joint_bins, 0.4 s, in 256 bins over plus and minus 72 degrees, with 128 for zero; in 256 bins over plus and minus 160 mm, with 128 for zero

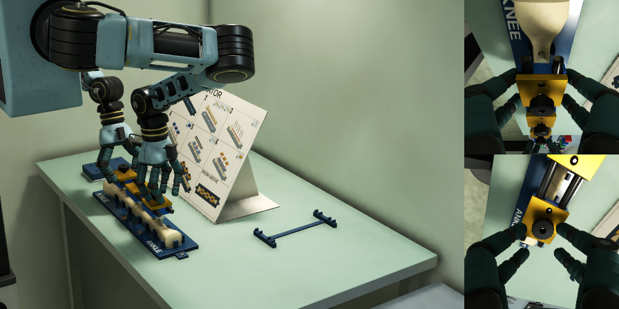R joints 82 15 -122 112 -113 67 -99, 304 -37 116, 3 -7 -100, 91 42 0, 34, tips 19 -25 131, 19 25 131, -19 24 131, -19 -24 131. L joints 31 66 -77 122 -122 51 56, 298 170 85, 1 -34 -94, 100 1 1, 47, tips 19 32 131, 19 -31 131, -19 -31 131, -19 32 131. Torso joints 910. Base. Camera -315 -1367 795, 48 79 -37, 85 -52 0

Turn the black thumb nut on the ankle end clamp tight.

136 122 120 127 128 114 56 78 128 128 128 128 128 128 128 128 128 128 128 128 128 128 128 128 128 128 128 72 128 128 128 128 128 128 128 128 128 128 128 128 128 128 128 128
